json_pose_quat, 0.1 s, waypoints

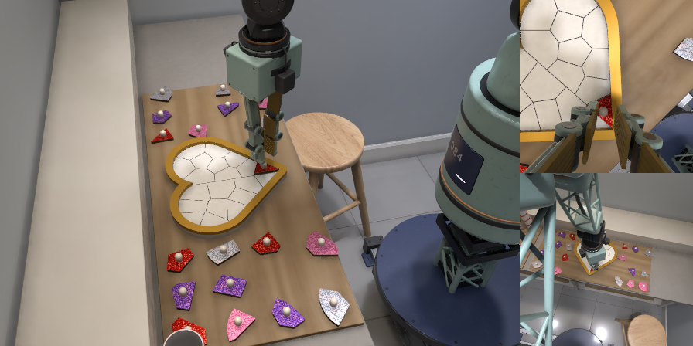R 595 -30 79, 1 0 -100, -83 -56 -1, 24. Base. Camera 772 752 783, -15 -70 -70, -98 22 -1
{"arm": {"position": [0.595, -0.030, 0.079], "rotation": [0.002, -0.884, 0.468, -0.002], "gripper": 0.024}, "base": [0.000, 0.000, 0.000]}

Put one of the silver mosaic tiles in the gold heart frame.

{"arm": {"position": [0.583, -0.085, 0.082], "rotation": [0.003, -0.883, 0.469, 0.002]}}
